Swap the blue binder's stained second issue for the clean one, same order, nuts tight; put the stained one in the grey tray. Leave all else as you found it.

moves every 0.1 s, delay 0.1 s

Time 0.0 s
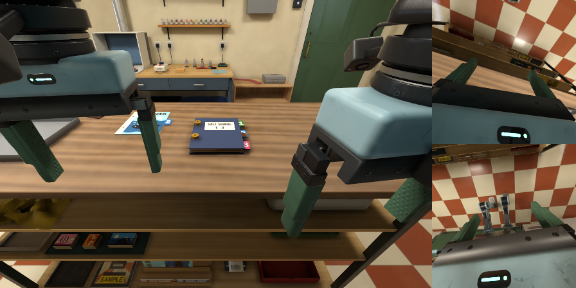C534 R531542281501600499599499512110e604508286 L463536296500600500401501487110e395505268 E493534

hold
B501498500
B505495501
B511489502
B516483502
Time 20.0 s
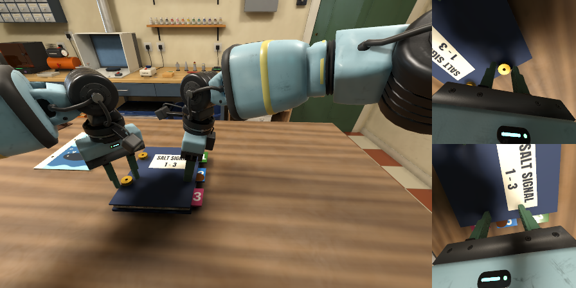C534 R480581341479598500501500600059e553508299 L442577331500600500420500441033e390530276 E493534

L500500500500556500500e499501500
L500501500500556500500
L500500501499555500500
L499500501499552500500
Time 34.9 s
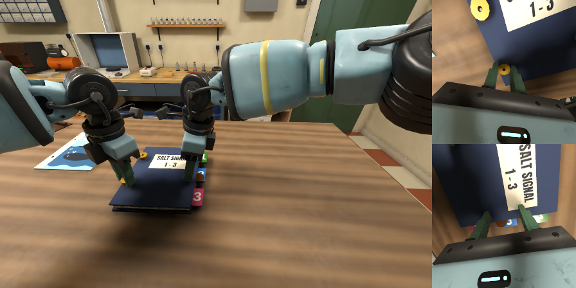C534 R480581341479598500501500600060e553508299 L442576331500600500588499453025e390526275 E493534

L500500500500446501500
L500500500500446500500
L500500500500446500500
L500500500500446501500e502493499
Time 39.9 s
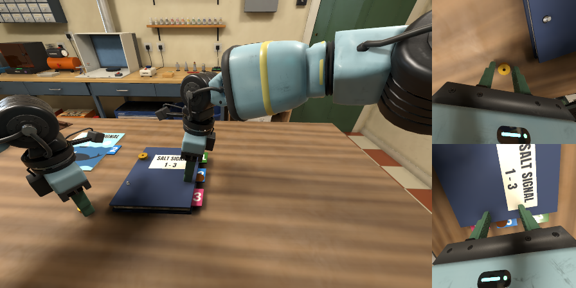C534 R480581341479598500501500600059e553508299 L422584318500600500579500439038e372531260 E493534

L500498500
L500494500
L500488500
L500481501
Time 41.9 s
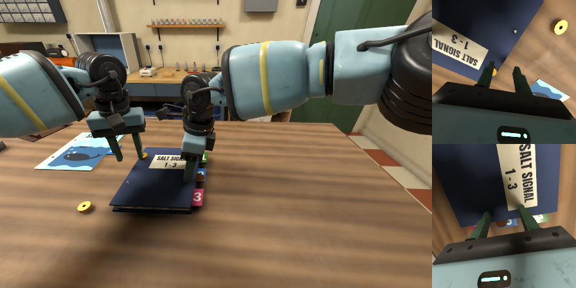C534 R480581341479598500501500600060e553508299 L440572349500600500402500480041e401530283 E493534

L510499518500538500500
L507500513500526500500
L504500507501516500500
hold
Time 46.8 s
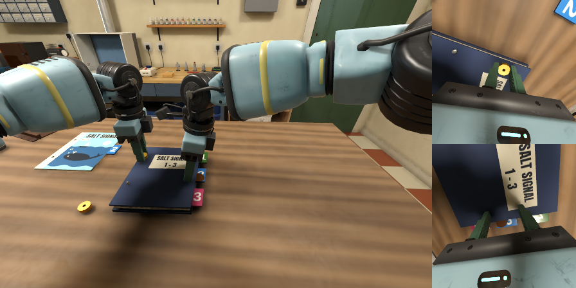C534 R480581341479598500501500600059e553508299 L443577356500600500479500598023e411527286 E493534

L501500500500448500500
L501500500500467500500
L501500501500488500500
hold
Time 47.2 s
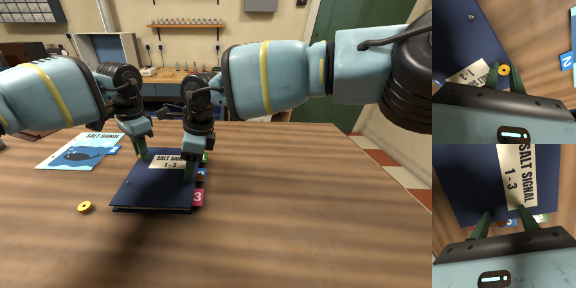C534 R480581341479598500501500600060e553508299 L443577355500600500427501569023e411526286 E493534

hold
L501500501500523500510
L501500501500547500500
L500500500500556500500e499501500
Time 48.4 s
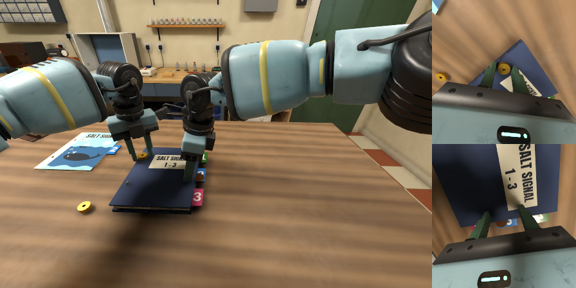C534 R480581341479598500501500600059e553508299 L444577355500600499588500547033e411529286 E493534

L500500501500556500500
L500500500500556500500e499498500
L500500500500556500500
L499500501500556500500
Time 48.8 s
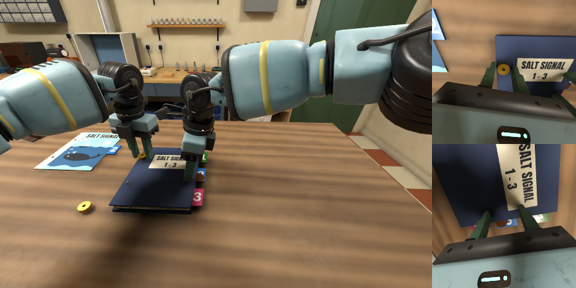C534 R480581341479598500501500600060e553508299 L444578355500600500594500466033e411530287 E493534

L500500500499556500500
L500500500499556500500
L500500500500556499500
L500501501500556499500
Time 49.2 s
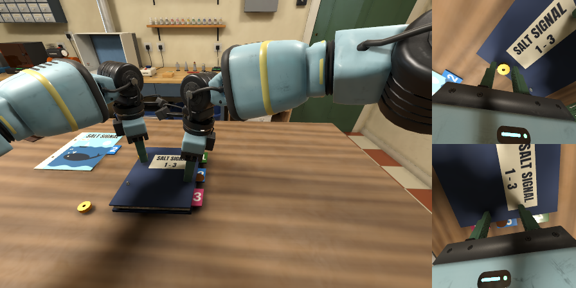C534 R480581341479598500501500600060e553508299 L444577355500600500537500407033e411531287 E493534

L500501501500555500500
L500501500499556500500
L500500500499556500500
L500500500500555500500
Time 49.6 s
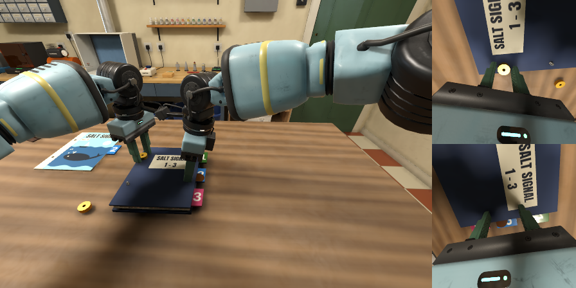C534 R480581341479598500501500600059e553508299 L443577356500600499448500415033e411532287 E493534

L500500501500556500500
L500500501500556500500
L501500500500556500500
L500501500500556500500
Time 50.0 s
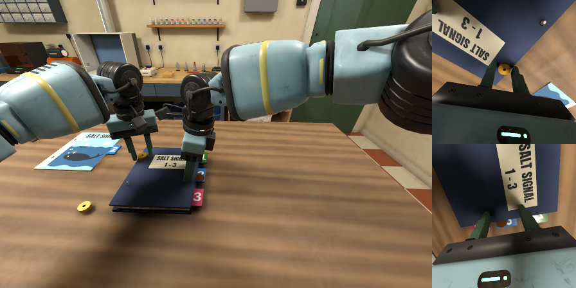C534 R480581341479598500501500600060e553508299 L444577356500600500404500471033e411533287 E493534

L499501500499552500500
L499500500499533500500
hold
hold
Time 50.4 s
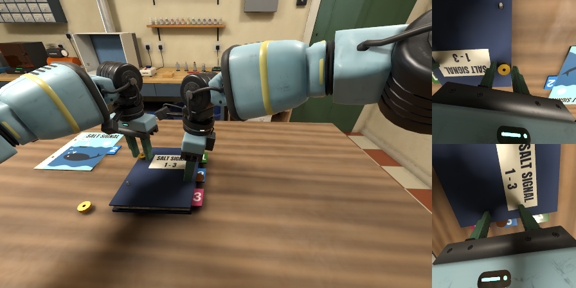C534 R480581341479598500501500600059e553508299 L443577355500600499405500531033e411533287 E493534

L500501501500500500479
hold
hold
L500500500
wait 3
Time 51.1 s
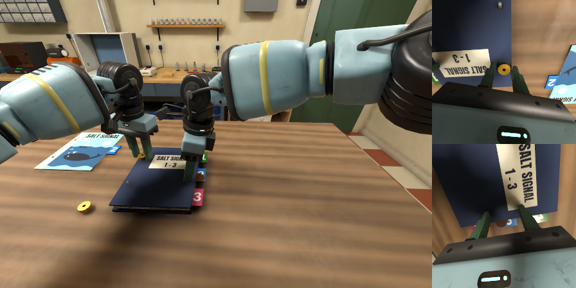C534 R480581341479598500501500600060e553508299 L443577356500600500405500531025e411533287 E493534

hold
L501500500500496500500
L501500500500477500500e500495499
L501500500500456500500
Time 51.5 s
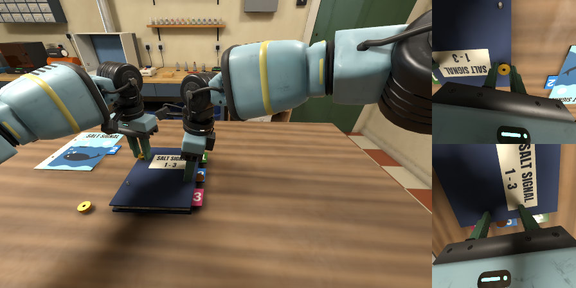C534 R480581341479598500501500600060e553508299 L443577356500600500404500529025e411533287 E493534

L500500500500446500500
L500500500501444500500
L500500500501444501500
L500500500500444500500
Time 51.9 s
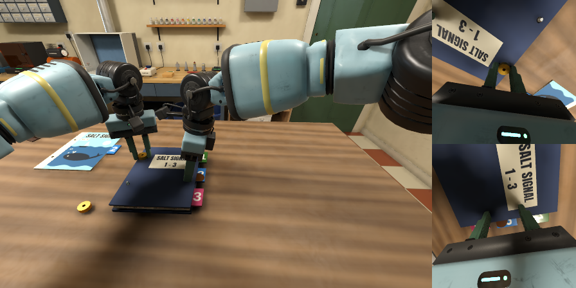C534 R480581341479598500501500600060e553508299 L443577355500600500410500457025e410532287 E493534

L501500500500444500500
L501500500500444500500
L500500500500444500500
L500500500500444500500
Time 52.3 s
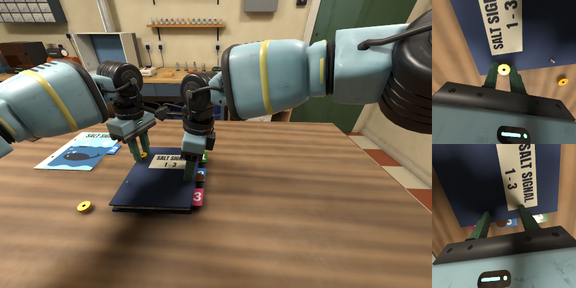C534 R480581341479598500501500600060e553508299 L443577356500600500481500402024e411531287 E493534

L500500500500444500500
L500500500500444500500e500496499
L500500500501444500500
L500500500501444500500
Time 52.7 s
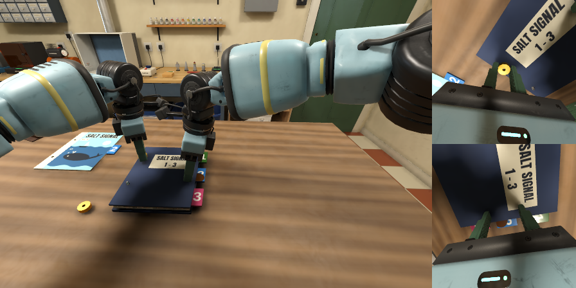C534 R480581341479598500501500600060e553508299 L443577355500600499551499414024e411531287 E493534

L500500500500444500500
L500500500500443500500
L500500500500443500500
L500500500500444501500
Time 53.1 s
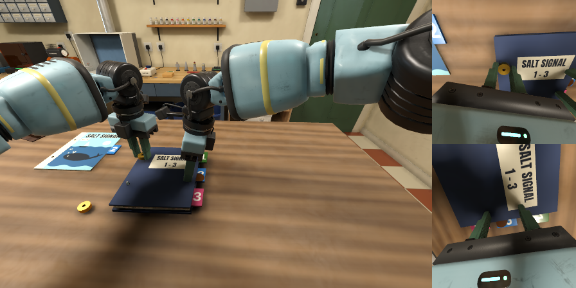C534 R480581341479598500501500600060e553508299 L443577356500600500598500481024e411530286 E493534

L500500500500445501500
Re500500500 L500500500500444500500e501494499
L500500500500444500500
L500500500500444500500
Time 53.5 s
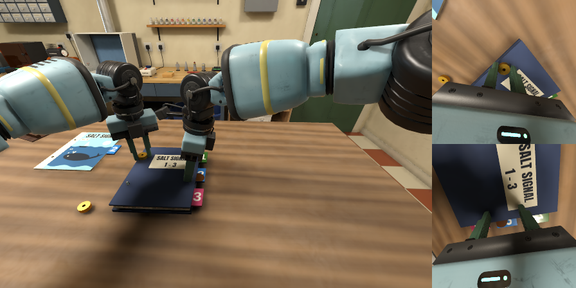C534 R480581341479598500501500600060e553508299 L443577356500600500580500560024e411528286 E493534

L500500500500443501500
L500500500500443501500
L500500500500444500500
L500500500500444500500
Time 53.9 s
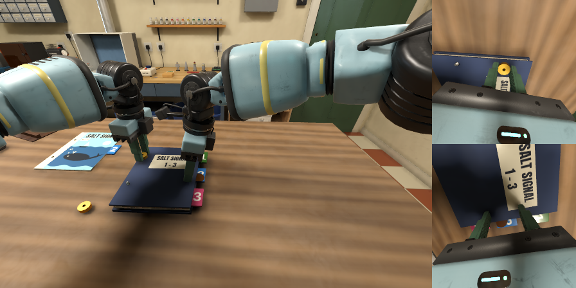C534 R480581341479598500501500600060e553508299 L443577356500600500508500600024e411527286 E493534

L500500500500444500500
L500500500501448500500
L500500500500467500500
L500500500500488500500
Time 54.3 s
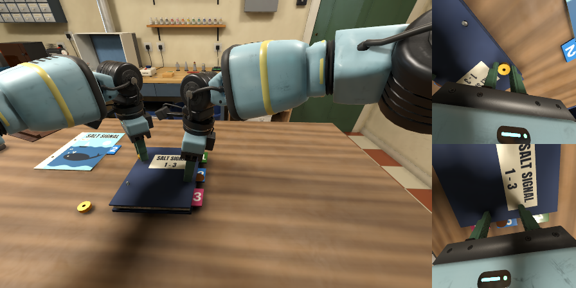C534 R480581341479598500501500600060e553508299 L443577356500600500433500574024e411526286 E493534

hold
hold
L500500500500522500510
L500500500500544500508
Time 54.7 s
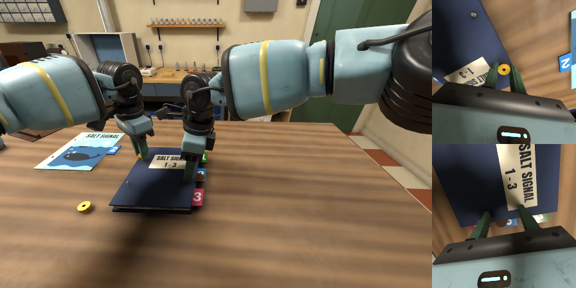C534 R480581341479598500501500600060e553508299 L443577356500600500428500570026e411526286 E493534

L500501500500551500500
L500501500500552500500
L500501500499552500500e500501499
L499500501499553500500
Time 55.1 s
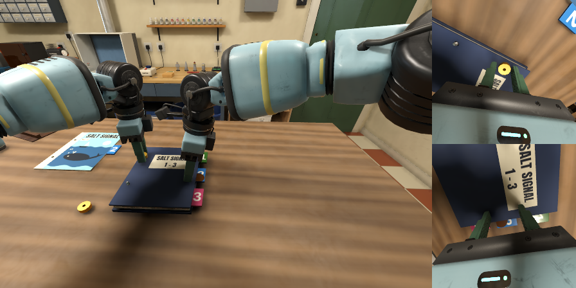C534 R480581341479598500501500600059e553508299 L444577355500600500486500599032e411527286 E493534

L500500501500552500500
L500500500500553500500
L500500500500552500500
L500500501500552500500
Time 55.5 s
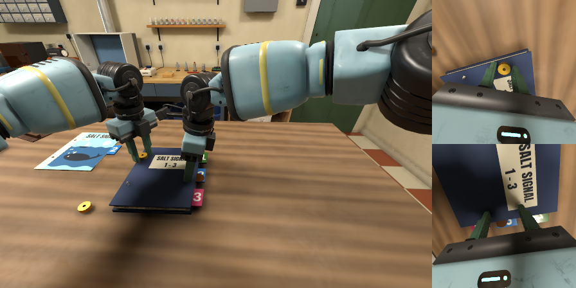C534 R480581341479598500501500600059e553508299 L443577355500600500560500580032e411528286 E493534

L500501501500552500500
L500501500499553500500
L500500500499552500500
L500500501500552500500
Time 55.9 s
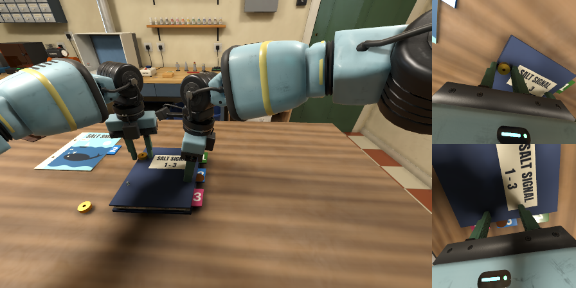C534 R480581341479598500501500600059e553508299 L443578355500600499599500513032e411530287 E493534

L500500500500552499500
L500500500500552499500
L500500500500552500500
Re499500500 L500501500500552500500e501499500
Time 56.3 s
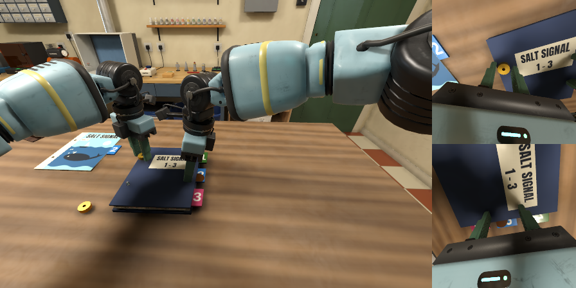C534 R480581341479598500501500600059e553508299 L443577356500600500580500440032e410531287 E493534

L500501501499553500500
L500500501500553500500
L500500500500552500500
L499500500500552500500
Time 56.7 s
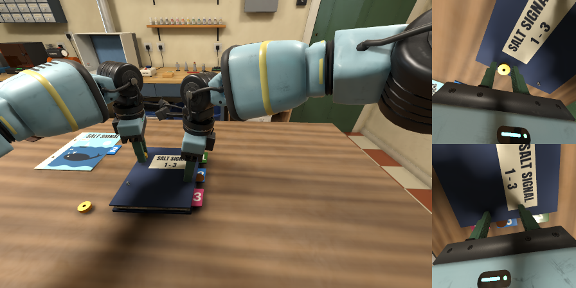C534 R480581341479598500501500600059e553508299 L444577356500600500504500400032e410531287 E493534

L500501500499552500500
L500501501499552500500
L500500501500552500500
L500500500500552500500
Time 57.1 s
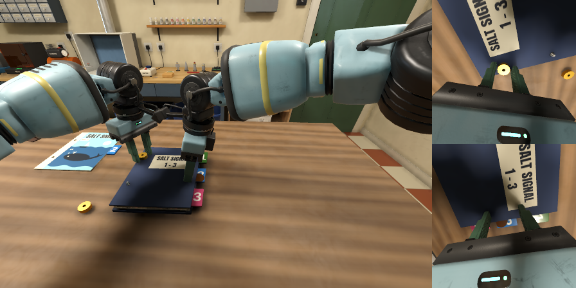C534 R480581341479598500501500600059e553508299 L443577356500600500433500426032e411532287 E493534

L500500500500552500500
L501500501499552500500
L500500501499552500500
L500501500500549500500
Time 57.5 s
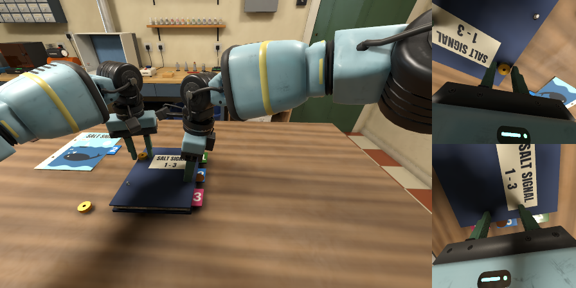C534 R480581341479598500501500600059e553508299 L444577356500600500400500494032e411533287 E493534

L499501500500531500500
L500500500
L501500500500502500500
L500500500500500500479
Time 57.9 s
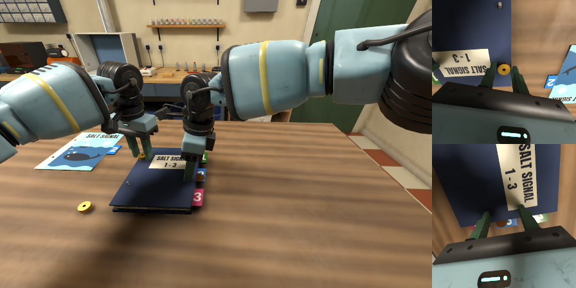C534 R480581341479598500501500600059e553508299 L444577356500600500405500531032e411533287 E493534

hold
hold
hold
L501500500500496500500
